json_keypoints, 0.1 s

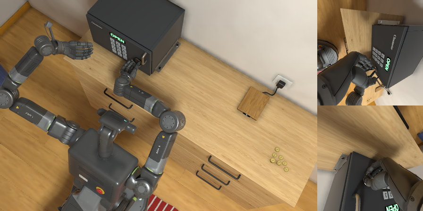R 585 165 92, 99 9 -5, -8 37 -92, 6, tips 17 36 124, 23 58 126, 4 56 125, -12 54 122, -28 53 109. L 476 359 244, 69 -72 -10, -13 -27 96, 36, tips 15 -21 124, 21 -72 125, 4 -72 125, -12 -73 122, -28 -75 109. Camera -43 -339 1585, 31 18 -93, 56 -83 3
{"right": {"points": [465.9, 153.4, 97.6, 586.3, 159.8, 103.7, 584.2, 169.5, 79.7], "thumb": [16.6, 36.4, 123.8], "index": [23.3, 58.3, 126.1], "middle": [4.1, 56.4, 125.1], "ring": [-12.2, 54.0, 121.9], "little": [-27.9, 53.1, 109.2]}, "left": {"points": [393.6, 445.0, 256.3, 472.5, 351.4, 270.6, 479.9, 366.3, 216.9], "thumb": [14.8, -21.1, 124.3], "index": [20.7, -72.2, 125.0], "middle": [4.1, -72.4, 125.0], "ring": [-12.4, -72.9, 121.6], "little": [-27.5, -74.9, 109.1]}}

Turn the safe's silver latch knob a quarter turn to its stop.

{"right": {"points": [467.1, 152.5, 99.5, 587.1, 161.8, 104.3, 585.9, 165.6, 84.7], "thumb": [18.2, 64.0, 111.0], "index": [20.1, 39.3, 118.0], "middle": [4.9, 48.8, 121.5], "ring": [-11.4, 48.2, 119.2], "little": [-27.8, 53.0, 109.3]}, "left": {"points": [393.6, 444.8, 256.4, 472.4, 351.1, 270.7, 479.8, 366.0, 216.9], "thumb": [15.2, -21.1, 123.8], "index": [20.7, -72.1, 125.0], "middle": [4.1, -71.8, 124.5], "ring": [-12.5, -73.2, 121.7], "little": [-27.4, -74.8, 109.1]}}
